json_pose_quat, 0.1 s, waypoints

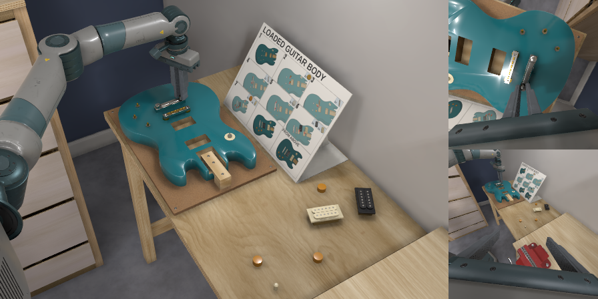R 551 -69 368, 14 73 -67, 98 -21 -3, 128. L 396 857 90, 0 0 -100, -82 58 0, 15. Base. Camera 491 -440 1101, 2 72 -70, 100 -4 -1
{"right": {"position": [0.551, -0.069, 0.368], "rotation": [0.266, -0.713, -0.571, -0.308], "gripper": 0.128}, "left": {"position": [0.396, 0.857, 0.090], "rotation": [0.000, 0.459, -0.888, 0.003], "gripper": 0.015}, "base": [0.000, 0.000, 0.000]}

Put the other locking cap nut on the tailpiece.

{"right": {"rotation": [0.265, -0.713, -0.571, -0.309]}, "left": {"position": [0.396, 0.857, 0.088], "rotation": [0.001, 0.458, -0.889, 0.002], "gripper": 0.025}, "base": [-0.001, 0.000, 0.000]}
